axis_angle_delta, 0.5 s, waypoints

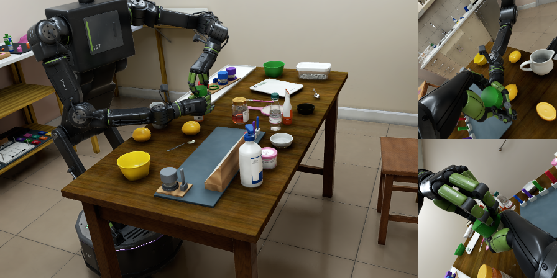R 423 207 892, -26 97 1, 97 26 0, 0, tips 16 49 119, 21 55 123, 5 38 119, -12 48 122, -27 80 110. L 440 160 939, 0 -1 -100, 3 100 -1, 44, tips 17 -17 125, 25 -77 126, 6 -76 125, -10 -43 56, -22 -42 51. Base. Camera 1545 -991 1514, -61 65 -45, 75 65 -9

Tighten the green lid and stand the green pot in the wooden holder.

right position: 0.2 -0.4 -0.1; rotation: -0.84 -0.07 -0.53 0.5; thumb: 0.3 2.9 -1.7; index: -0.1 -2.6 -1.5; middle: 0.1 -0.6 -0.4; ring: 0.0 0.0 0.0; little: 0.0 -0.1 0.0
left position: 0.0 0.2 0.1; rotation: 0.01 0.00 -1.00 37.5; gripper: 2.9; thumb: 0.3 -4.7 -1.9; index: -0.4 2.6 -0.6; middle: 0.0 2.5 -1.0; ring: 0.0 0.0 0.0; little: 0.0 0.0 0.0
base: 0.0 0.0 0.0
